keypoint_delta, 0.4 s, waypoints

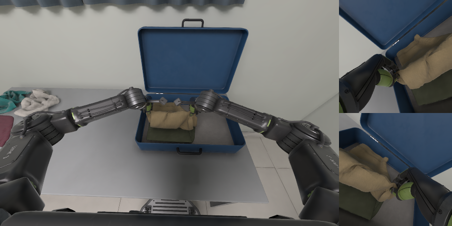R 119 506 419, -1 100 0, 3 0 100, 2, tips 20 41 123, 22 61 127, 4 57 125, -13 51 122, -27 52 109. L -110 508 432, -1 100 0, -2 0 -100, 0, tips 17 -46 122, 23 -59 126, 4 -57 125, -13 -51 122, -28 -53 109. Base. Head 1 50. Camera 1422, 0 77 64, 100 0 0

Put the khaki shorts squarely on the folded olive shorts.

R499552448500499504500499495t498522490i498481493m500494497r500501500l500500500 L499550448500500500500500500t504465477i496527487m501512494r500499500l500500500 B500500500
